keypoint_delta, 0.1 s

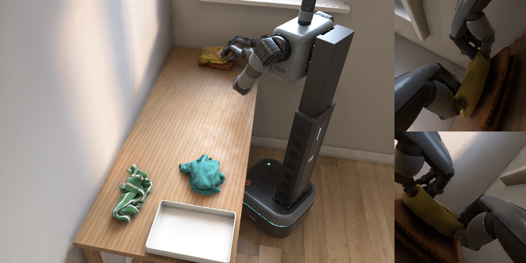R 230 1133 2088, -66 73 17, -73 -68 9, 3, tips 17 43 121, 25 62 125, 6 62 125, -13 55 121. L 192 1130 1977, -67 73 16, 42 54 -72, 3, tips 16 -42 121, 25 -60 124, 6 -62 125, -13 -54 121. Base. Camera 1208, 1 66 75, 100 -1 0

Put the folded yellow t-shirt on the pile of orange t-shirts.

R504503499499498500505505499t505528485i498479491m500487494r500500499 L503503498502500504506505497t505473486i498520491m500513494r500500500 B500500500
